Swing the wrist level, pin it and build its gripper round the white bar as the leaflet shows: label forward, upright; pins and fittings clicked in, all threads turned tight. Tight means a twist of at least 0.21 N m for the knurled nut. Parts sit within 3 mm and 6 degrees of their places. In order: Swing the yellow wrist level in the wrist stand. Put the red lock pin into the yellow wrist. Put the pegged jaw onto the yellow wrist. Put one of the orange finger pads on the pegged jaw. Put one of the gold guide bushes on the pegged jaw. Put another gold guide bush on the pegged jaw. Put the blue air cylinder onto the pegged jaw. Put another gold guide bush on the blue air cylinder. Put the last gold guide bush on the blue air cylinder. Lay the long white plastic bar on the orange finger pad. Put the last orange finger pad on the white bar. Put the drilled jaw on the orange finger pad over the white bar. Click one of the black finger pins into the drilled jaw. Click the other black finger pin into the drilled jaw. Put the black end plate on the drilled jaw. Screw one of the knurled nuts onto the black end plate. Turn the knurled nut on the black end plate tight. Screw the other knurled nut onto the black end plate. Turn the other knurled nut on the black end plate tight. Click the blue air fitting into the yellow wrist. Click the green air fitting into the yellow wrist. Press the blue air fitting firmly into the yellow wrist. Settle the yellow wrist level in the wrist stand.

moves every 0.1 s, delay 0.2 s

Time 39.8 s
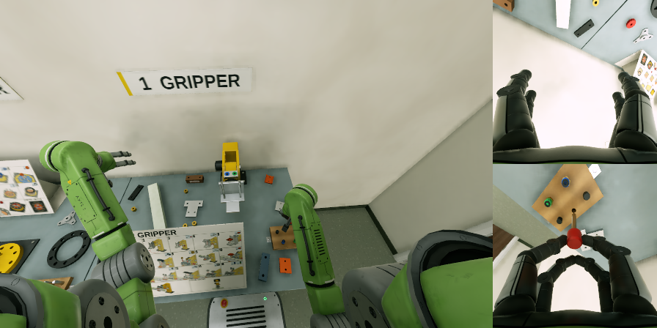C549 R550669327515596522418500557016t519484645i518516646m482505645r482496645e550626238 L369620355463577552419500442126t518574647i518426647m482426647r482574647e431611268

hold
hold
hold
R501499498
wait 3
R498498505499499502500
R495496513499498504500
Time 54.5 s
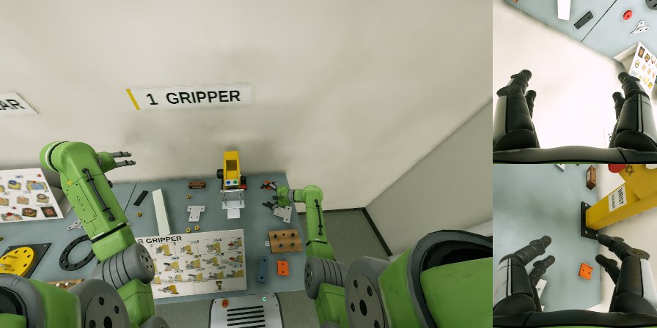C549 R527689362436567539491443582070t518457647i518543647m482543646r482458647e552628265 L370620354463577552419500442126t518574647i518426647m482426647r482574647e431611267

R514511495488511489500
R513512495488511489500
R513512495488511489500
R513511495488511489500
R514511495488511489500
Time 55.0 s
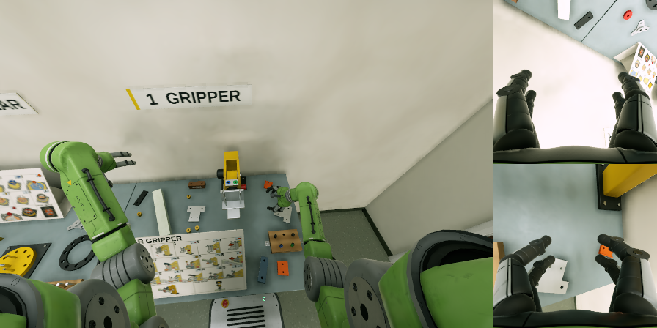C549 R534696360459585532500465594070t518457647i518543647m482543646r482458647e551626265 L370620354463577552419500442126t518574647i518426647m482426647r482574647e431611267

R514512495488511489500
R513511496488511489500
R513512496487511489500
R513512496487511489500
R513512495488511489500
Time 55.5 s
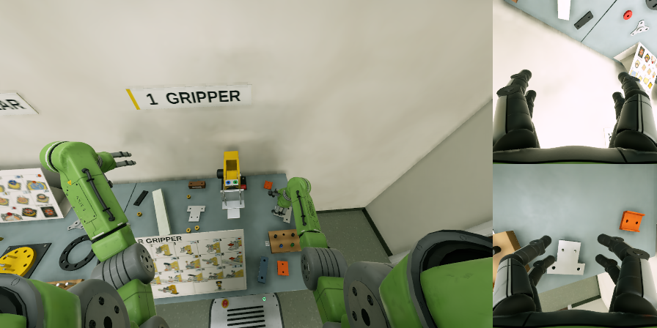C549 R542703358482597518514485598070t518457647i518543647m482543646r482458647e550623271 L370620354463577552419500442126t518574647i518426647m482426647r482574647e431611267

R511510496491509491500
R509509497493507493500
R505508498495504496500
R502507498498501498500
R501504499500500499500
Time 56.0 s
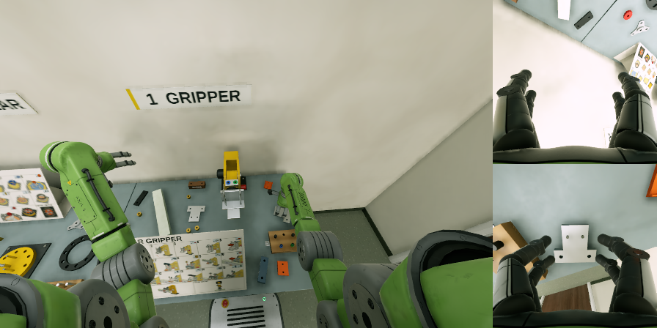C549 R548709356499600501529499596070t518457647i518543647m482543646r482458647e549621281 L370620354463577552419500442126t518574647i518426647m482426647r482574647e431611267

hold
R500500499
hold
hold
hold
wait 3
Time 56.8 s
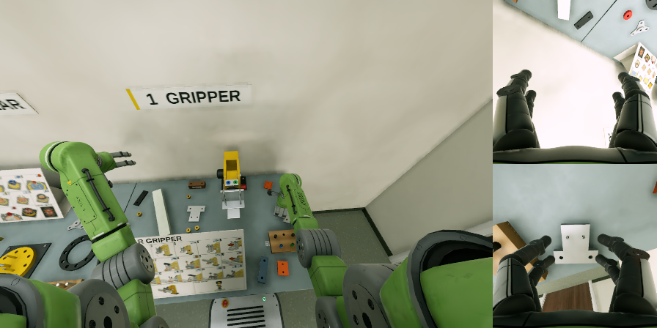C549 R548711356500600500530500595070t518457647i518543647m482543646r482458647e549622283 L370620354463577552419500442126t518574647i518426647m482426647r482574647e431611267

R500504499
R500510500
R500515501
R500518502500501500500
R500518500
R500515499
R500510499
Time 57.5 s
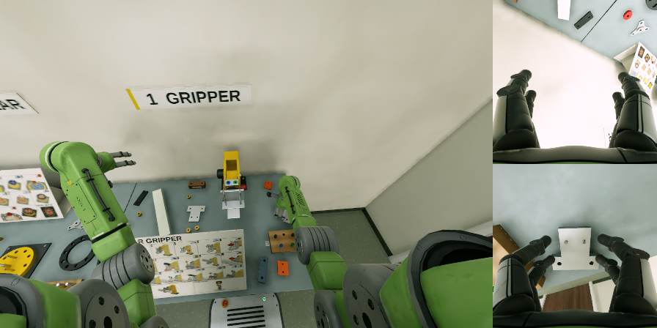C549 R548717356500600500530500595070t518457647i518543647m482543646r482458647e549623285 L370620354463577552419500442126t518574647i518426647m482426647r482574647e431611267

R500506499
hold
hold
Ri500501500
Rt500506500i500494500m500494500r500506500
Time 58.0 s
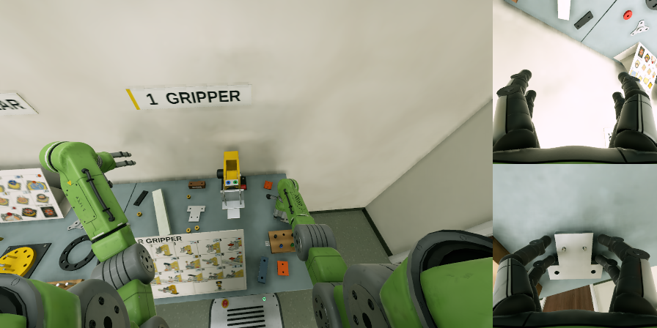C549 R548722356500600500531500595070t518457647i518542647m482543646r482458646e548624287 L370620354463577552419500442126t518574647i518426647m482426647r482574647e431611267

Rt500511500i500489500m500489500r500511500
Rt500501500i500498500m500498500r500502500
Rt500510499i500484498m500485498r500516498
Rt500524494i500466490m500467490r500533490
Rt500536486i500452478m500452478r500549478
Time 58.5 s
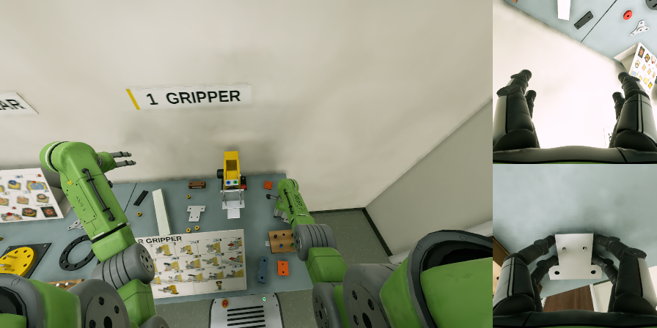C549 R548722356500600500531500595058t518463647i518537646m482536647r482464646e549624287 L370620354463577552419500442126t518574647i518426647m482426647r482574647e431611267

Rt500535486i500452477m500452477r500548477
Rt500531489i500456481m500456481r500544481
Rt500528491i500459484m500459484r500540484
Rt500526491i500462485m500462485r500538485
Rt500525492i500463487m500463487r500536487
Rt500524493i500464488m500464488r500535488
Rt500523493i500465488m500465488
Rr500534488
Ri500466488m500466488
hold
R501499499
R501497499
R500492499
R500486500
R500483500
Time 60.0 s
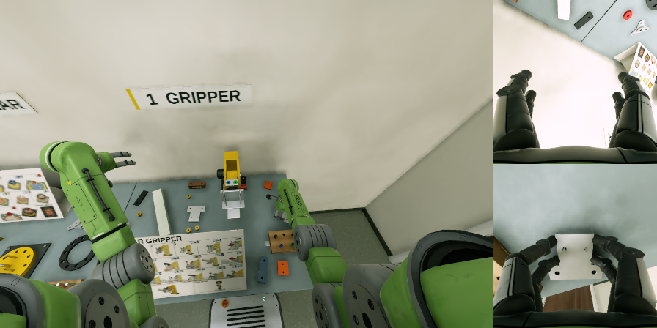C549 R548722356500600500530500595050t518468646i518533646m482533646r482467646e549624287 L370620354463577552419500442126t518574647i518426647m482426647r482574647e431611267

R501483500
R501486499
R500490499
R500495499
R500497500
